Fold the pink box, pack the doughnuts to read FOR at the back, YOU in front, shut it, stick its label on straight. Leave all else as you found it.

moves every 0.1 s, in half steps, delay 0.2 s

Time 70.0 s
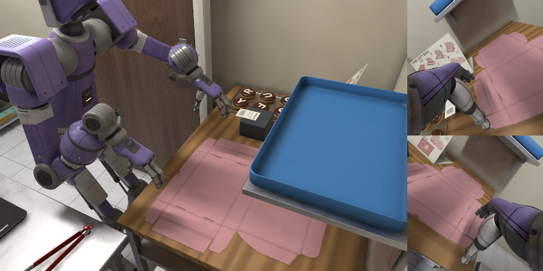C538 R447669421500600500592500461096t515488623i521606624m504606625r487607622e371672431 L497659491500600500408500539096t515512623i521394624m504394625r488393622e464642569

hold
B501498499
B504491496
B508483492
B511475488
B513470485
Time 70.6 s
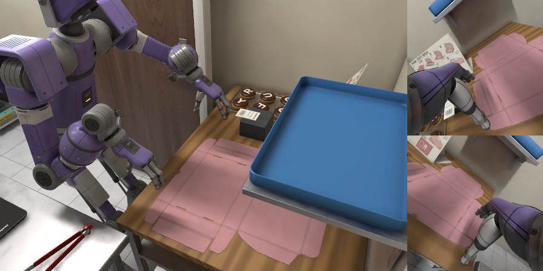C538 R446668418500600500592500460096t515488623i521606624m504606625r487607622e371672428 L497659486500600500408500540096t515512623i521394624m504394625r488393622e464642564

B514468484
B513469485
B512473487
B509479490
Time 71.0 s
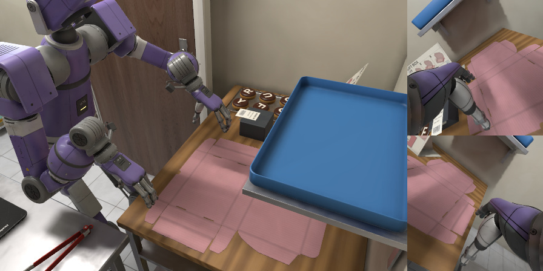C538 R443669400500600500590500456096t515488623i521606624m504606625r487607622e368672414 L497659466500600500410500544096t515512623i521394624m504394625r488393622e467642546

B506487493
hold
hold
hold
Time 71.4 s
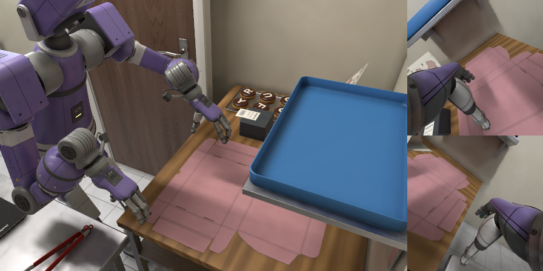C538 R440669391500600500589500454096t515488623i521606624m504606625r487607622e366672407 L496659456500600500411500546096t515512623i521394624m504394625r488393622e468642537

hold
hold
hold
hold
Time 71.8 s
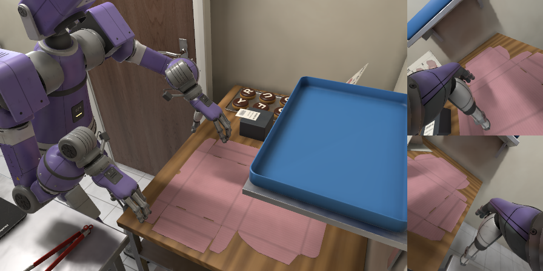C538 R441669392500600500589500454096t515488623i521606624m504606625r487607622e366672408 L496659457500600500411500546096t515512623i521394624m504394625r488393622e468642538

hold
E509495
E527485
E542477
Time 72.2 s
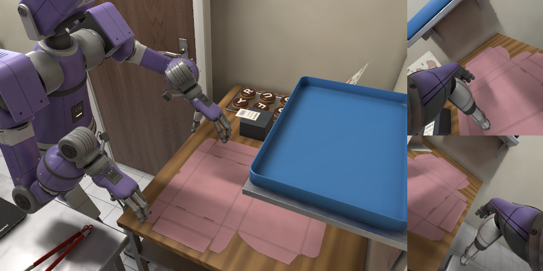C538 R441669392500600500589500454096t515488623i521606624m504606625r487607622e366672408 L496659457500600500411500546096t515512623i521394624m504394625r488393622e468642538

E541477
hold
hold
hold
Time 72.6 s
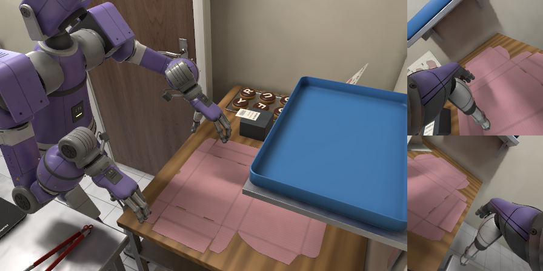C538 R441669392500600500589500454096t515488623i521606624m504606625r487607622e366672408 L496659457500600500411500546096t515512623i521394624m504394625r488393622e468642538

hold
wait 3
Rt505503501i500503499
Rt534524502i501513494m500508499r500503499
Rt557554489i503522488m500522494r499512496
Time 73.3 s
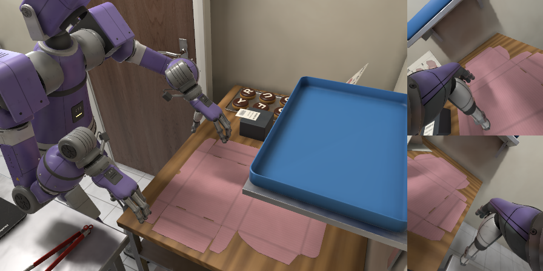C538 R441669392500600500589500454096t516489623i521606624m504606625r487607622e366672408 L496659457500600500411500546096t515512623i521394624m504394625r488393622e468642538

Rt551579468i505531477m500535486r497524488
Rt513586454i504523481m500534481r496527484
Rt484564462m501519487
Ri501506493m501509492r498510492
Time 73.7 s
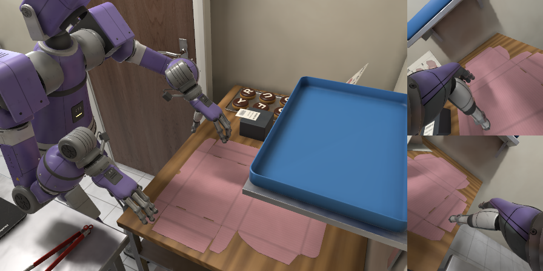C538 R441669392500600500589500454055t579569595i525635606m504642612r485631610e366672408 L496659457500600500411500546096t515512623i521394624m504394625r488393622e468642538

Rt487511495m500505495r499508492
Rt493503500i501504495r499506493
R512508518500494500500t497502500
R531522549500482500500
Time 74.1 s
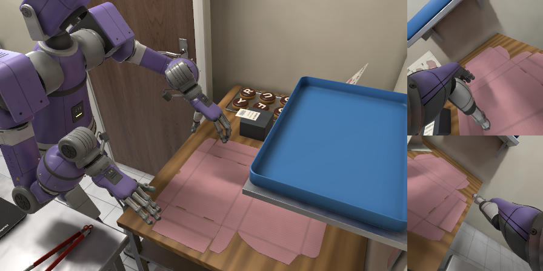C538 R441669392500600500589500454028t557603575i526639603m504653603r483644599e366672408 L496659457500600500411500546096t515512623i521394624m504394625r488393622e468642538

R546534572500474500500i500504496e503498495
R552538581500472500500t501500499e506498490
R550538579500472500500t501500499i500503496e515500505
R550538581502470500500t499500500i501503496e521500502
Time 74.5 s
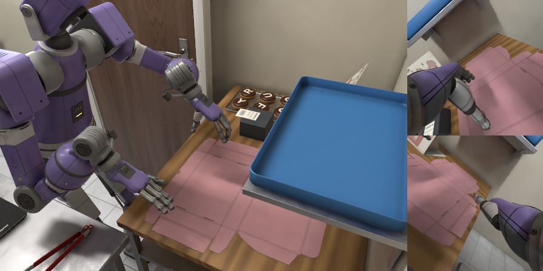C538 R450676407499600500596501471029t556604574i526642600m504653602r482645597e367672408 L496659457500600500411500546096t515512623i521394624m504394625r488393622e468642538

R552538581502470498500t499500500e527498490
R550538577502472498500e530498498
R550538579500472498500e536496496
R552534581500470498500i500504496e545490488
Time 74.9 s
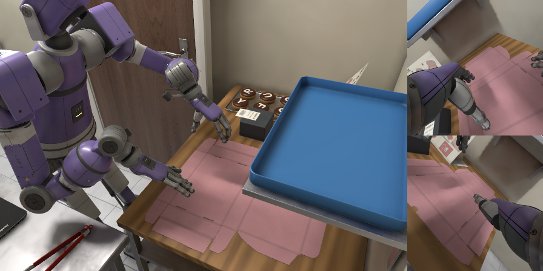C538 R461684424499600500600501491029t555604574i527642599m504653602r482645597e373672408 L496660457500600500411500546096t515512623i521394624m504394625r488393622e468642538

R552540579502470500500e548486477
R547546574502472500500e546486486
R534556552502480500500i500499501e531488483
R519566529e507494486
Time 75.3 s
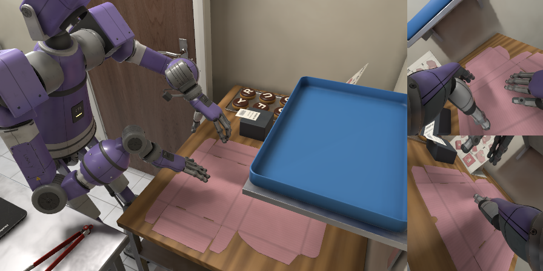C538 R470691438499600499599501510030t555604574i527645595m504653602r482645597e383669405 L496659457500600500411500546096t515512623i521394624m504394625r488393622e468642538

R506558507i500499501
R500530500
hold
hold
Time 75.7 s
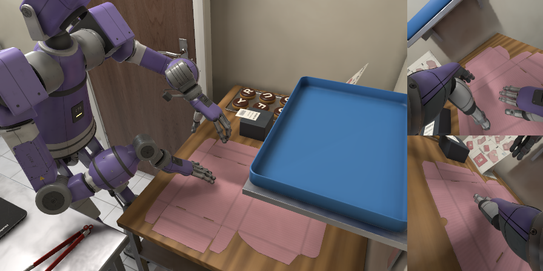C538 R472702442500600500599500514030t555604574i527643597m504653602r482645597e383669404 L496659457500600500411500546096t515512623i521394624m504394625r488393622e468642538

hold
R500514500
R502528502
R502536502
R500534500
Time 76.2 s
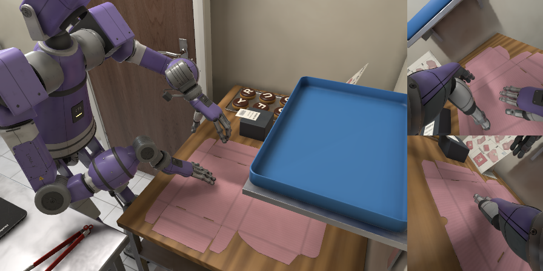C538 R472705442500600500599500514030t555604574i527644597m504653602r482645597e383669404 L496659457500600500411500546096t515512623i521394624m504394625r488393622e468642538

R493522497
R486512493
R478506484
R470504476m500496505r500499501
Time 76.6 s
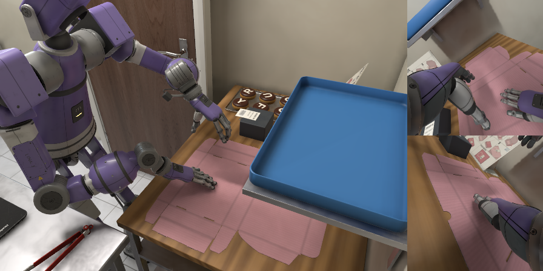C538 R472709441501600500599499514031t555604574i527644597m504656598r482645597e380670404 L496659457500600500411500546096t515512623i521394624m504394625r488393622e468642538

R463504473r500499502
R461504472m500495506
R461504472m499494507
R463504473m499494507r500499501
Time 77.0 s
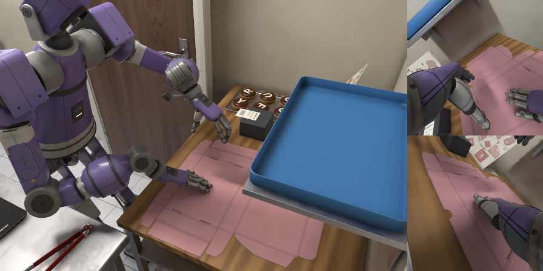C538 R466709437501600500599499514032t555604574i527644596m505657598r482645597e374669400 L496659457500600500411500546096t515512623i521394624m504394625r488393622e468642538

R471504478m499493508r499500500
R481504486r499500500
R490504492m498493509r500499501
Rm498492509r500499500
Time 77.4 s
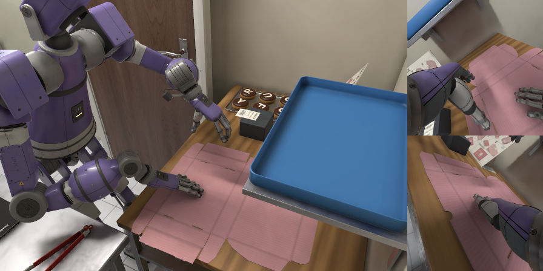C538 R460709432502600500599498514031t555604574i527644597m505656599r482645597e368668396 L496659457500600500411500546096t515512623i521394624m504394625r488393622e468642538

Rm498493508
Rr500501499
R496502499m498493508
R496478499
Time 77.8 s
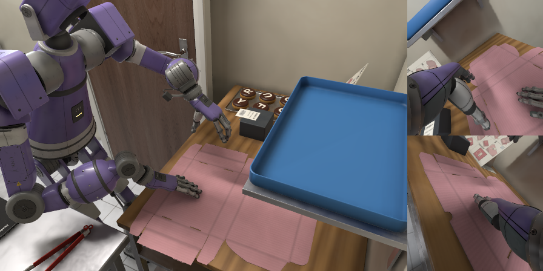C538 R460709432502600500599498514031t555604574i527644597m505655600r482645597e367668396 L496659457500600500411500546096t515512623i521394624m504394625r488393622e468642538

R498450498m498493508
R500430498m499494506
R500430500m501502497
R500456500m501505495
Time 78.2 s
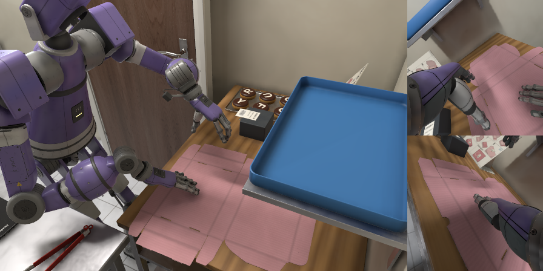C538 R459698432500600500599500514027t555604574i527644597m503647609r482645597e369667395 L496659457500600500411500546096t515512623i521394624m504394625r488393622e468642538

Rm501506494
hold
Rm500502497
hold
Li499500500m500507500r500502500
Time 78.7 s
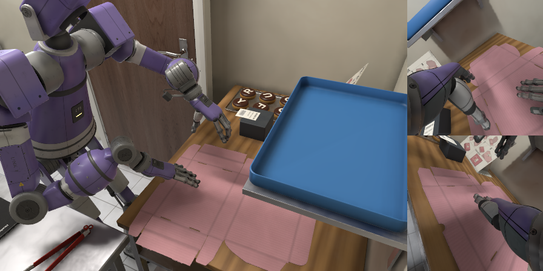C538 R459694432500600500599500514030t555604574i527644597m504654602r482645597e372667394 L496659457500600500411500546096t515512623i521394624m504394625r488393622e468642538

Rm500501498 Li497500500m500533494r500520501
Rm500501498 Li495500500m501555473r501552487
Rm500502497 Lm502549457r502561457
Li497500500m502526462r502540448
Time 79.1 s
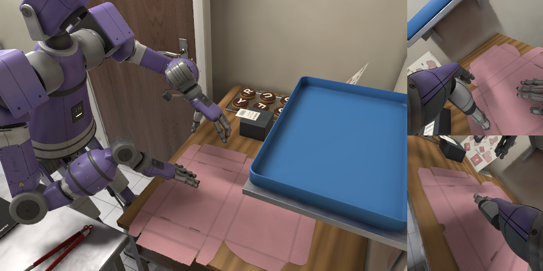C538 R459694432500600500599500514029t555604574i527644597m504651605r482645597e372667394 L496659457500600500411500546084t515512623i518395624m504431616r488420621e468642538

Rm500503496 Lr502512463
Lm500502493r501501488
Lm500500494r500500495
Rm500501498 Lm500500496
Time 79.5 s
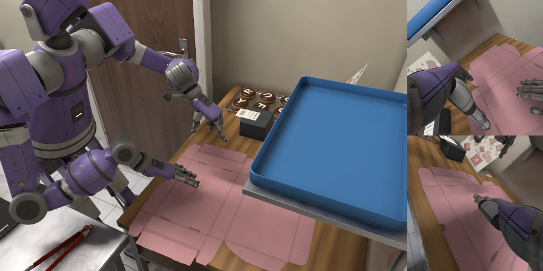C538 R459694432500600500599500514029t555604574i527644597m504651606r482645597e372667394 L496659457500600500411500546071t515512623i515395624m506456579r490460570e468642538

Rt511492504i498495505m500495504r500498502
Rt523468521i494484516m499454520r501479516
Rt514438538i491475521m500411502r504427519
Rt479416545i491469520m502408463r507403484
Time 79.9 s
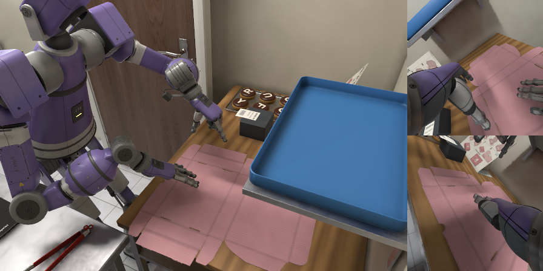C538 R459694432500600500599500514028t562599577i526640600m504644612r482643599e372667394 L496659457500600500411500546072t515512623i515395624m506456575r490460567e468642538

Rt441416529i495477512m503447448r507427454
Rt447446511i498488505r504470456
Rt468472498r501495480
Rt488490497m500500497r500499493
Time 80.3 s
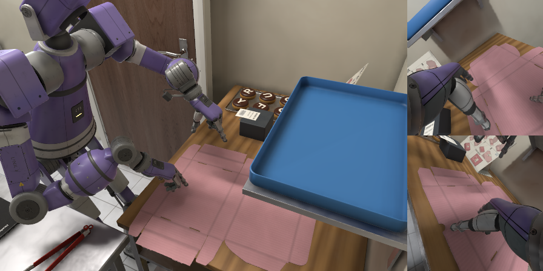C538 R459694432500600500599500514057t536504626i516608623m506544580r490542580e372667394 L496659457500600500411500546072t515512623i515395624m506456575r490460566e468642538

Rr500500495
Rm500500499
hold
hold
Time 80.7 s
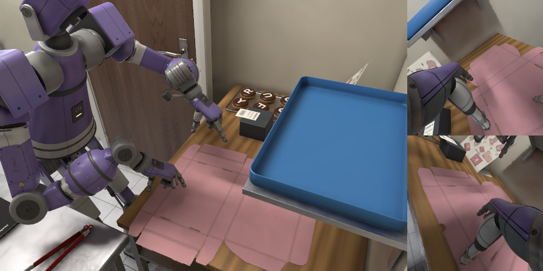C538 R459694432500600500599500514072t515488623i516606623m506544574r490540566e372667394 L496659457500600500411500546072t515512623i515395624m506456575r490460566e468642538

R518494496500494500500e520492488 L481516498t500499500i500505501
R535490492500488500500 L462532496500502498500t500494501i500511501
R545488488500484500500 L454540494500504498500t500489501i500515499
R543488489500484500500 L454538496498504498500t500486500i500514493
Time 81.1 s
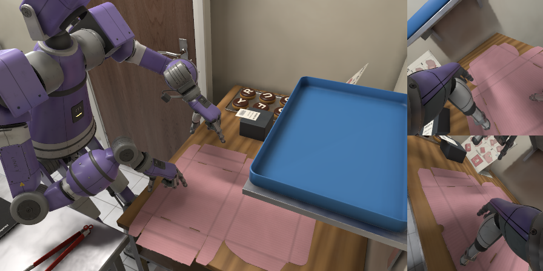C538 R464693431500600500598500519072t515488623i516606623m506544574r490540566e375666392 L491664457501600500412501547063t515508624i515404625m506456575r490460566e466644538

R545488488500484500500 L454538496t500487495i500513485
R545488488500484500500 L454540496500502498500t500488489i501510485
R545488488500484500500 L454540494499502496500t500488484i500503493
R543488489500486498500 L454538494498504498500t500495491i501502497
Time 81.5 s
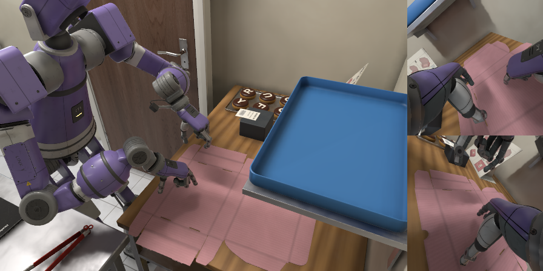C538 R472691429499600500596501530072t515488623i516606623m506544574r490540566e384662390 L483671456502600499412502548038t516492619i516421611m506456575r490460566e461648540

R543488491500486498500 L454538496498504498500t500496493
R543488491500484500500 L452540496t500496500i501504498m500500499r500500499
R543490489500484500500 L454540496500502498500t500499498i500500499
R543490489500484500500 L456538495500502498500t500500499
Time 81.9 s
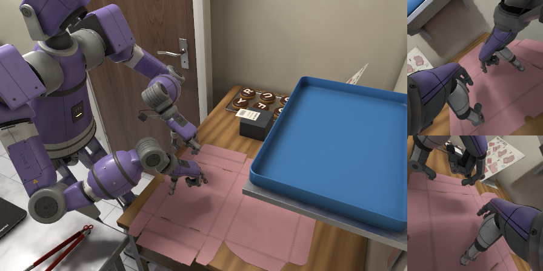C538 R481689427500600500592500540072t515488623i516606623m506544574r490540566e393659388 L473679455503600498413504550029t516484608i517423608m506456574r490460566e455653541

R541494491502484500500 L454538496500504498500
R535502492502486500500 L454538496498504498500t500500499m500500501e474516504
R525514493500490498500 L454542496e474514504
R517524494 L458542495500502498500
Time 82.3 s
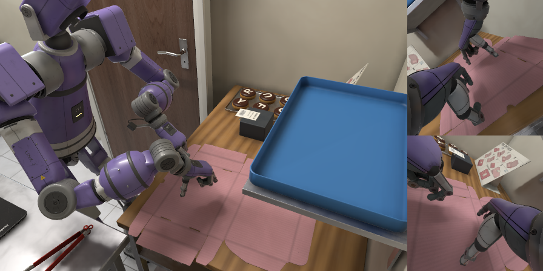C538 R490688424500600500586500551072t515488623i516606623m506544574r490540566e401655388 L463688454505600497415506552029t516484607i516423607m506457574r490460566e449657542

R510530498 L469542497500502498500
R502536500 L481544498
R500534500 L494544499
R500532500 L498542498
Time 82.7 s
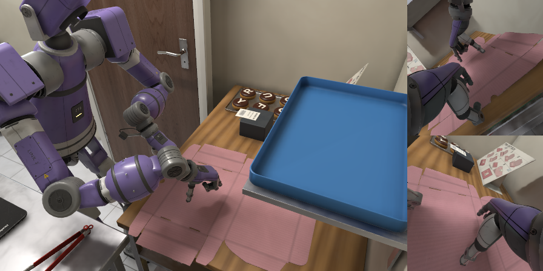C538 R491695424500600500586500552072t515488623i516606623m506544574r490540566e401655390 L457697453506600496415507553029t516484607i516423607m506456575r490460566e444660543

R500520500 L500526500
hold
hold
hold
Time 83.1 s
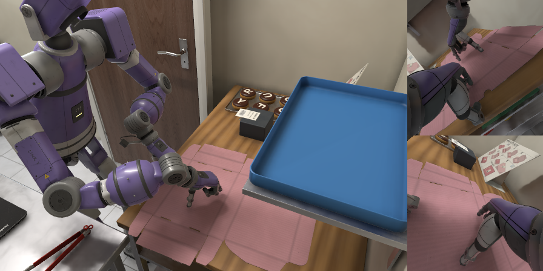C538 R491698424500600500586500552072t515488623i516606623m506544574r490540566e401656391 L457701453506600496415507553029t516484607i516423607m506456575r490460566e442660544

L500500500
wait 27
R500510500
R500520500500500502500
R500526500
R502524500
R502516500
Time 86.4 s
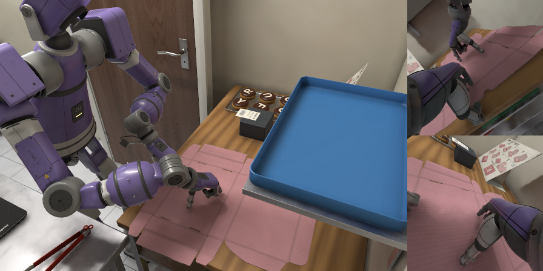C538 R491701424500600500586500552072t515488623i516606623m506544574r490540566e401657391 L457701453506600496415507553029t516484607i516423607m506456575r490460566e442660544

R500510498
Rt500502501
Ri499500500
hold
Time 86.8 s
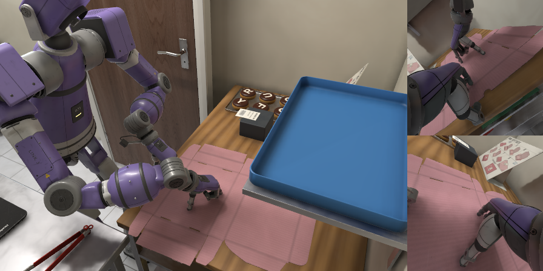C538 R492702424500600500586500552074t515486622i516606623m506544574r490540566e401657392 L457701453506600496415507553029t516484607i516423607m506456575r490460566e442660544

Rt500503501
hold
Rt500503501
Ri500499500
Ri500498500 L502504500
R500514498t500504501i500497501 L507518496
R500516498i500495501 L513530495500502500500
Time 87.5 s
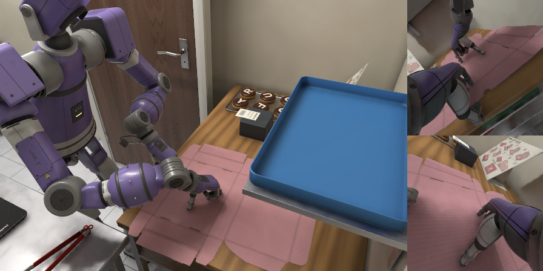C538 R492702424500600500586500552073t515487623i515606623m506544574r490540566e401657392 L457702453506600496415507553029t516484607i516423607m506456575r490460566e442660544

R497518497i500494502 L515524493
Rt500505502i500493502 L517510494
R497518497498502502500t500506502i500491503 L515504495e511496496
Rt500507502i500489503 L513504495
